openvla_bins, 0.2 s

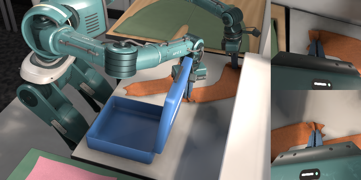R 186 15 1228, 1 79 61, -98 14 -15, 3. L 402 -100 1369, 21 82 54, -36 58 -73, 5. Base. Camera 785, -1 -79 -62

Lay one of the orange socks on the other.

126 125 126 128 128 128 0 126 125 126 128 128 128 14 128 128 128
